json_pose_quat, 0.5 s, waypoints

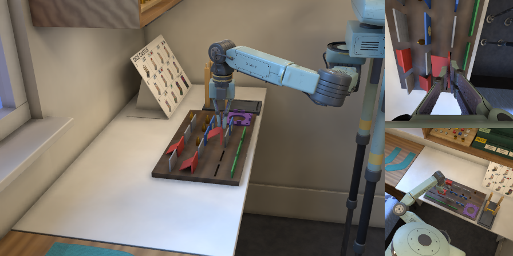R 627 209 141, 0 1 -100, -100 -8 0, 4. Base. Camera 410 1566 770, 21 -88 -43, -98 -22 -3
{"arm": {"position": [0.627, 0.209, 0.141], "rotation": [0.006, -0.736, 0.677, 0.003], "gripper": 0.004}, "base": [0.000, 0.000, 0.000]}

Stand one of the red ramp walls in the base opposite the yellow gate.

{"arm": {"position": [0.655, 0.118, 0.190], "rotation": [0.003, -0.910, 0.414, 0.009], "gripper": 0.000}}
